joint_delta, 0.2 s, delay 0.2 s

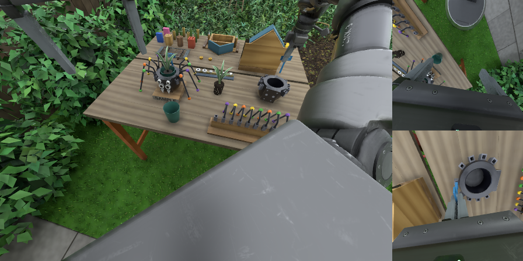R joints -48 132 -14 52 -36 61 -124, 454 -767 187, 1 0 -100, -69 72 -1, 3. L joints 161 -4 -120 93 -42 68 -161, 387 -22 435, 0 0 -100, 0 100 0, 110. Torso joints 671. Base. Camera 110 -36 553, 46 -28 -84, -51 -86 0

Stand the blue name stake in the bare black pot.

R511467528487493501544497 L500500500501500500500500 B500500500
